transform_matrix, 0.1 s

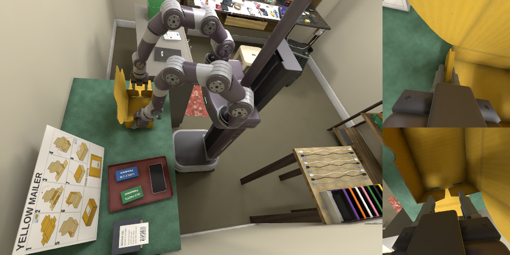R 481 -148 82, 2 -1 -100, 100 -2 2, 60. L 515 76 26, 55 0 -84, 1 -100 1, 13. Base. Camera 429 593 946, -24 -47 -85, -97 11 21
right matrix: 0.016 1.000 0.023 0.481 1.000 -0.016 -0.007 -0.148 -0.006 0.023 -1.000 0.082; gripper: 0.060
left matrix: 0.837 0.014 0.547 0.515 0.016 -1.000 0.002 0.076 0.547 0.007 -0.837 0.026; gripper: 0.013
base: 0.000 0.000 0.000

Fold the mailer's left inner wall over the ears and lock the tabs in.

right matrix: 0.016 1.000 0.014 0.479 1.000 -0.015 -0.005 -0.148 -0.005 0.014 -1.000 0.074; gripper: 0.061
left matrix: 0.830 0.014 0.557 0.514 0.014 -1.000 0.005 0.081 0.557 0.004 -0.830 0.008; gripper: 0.028
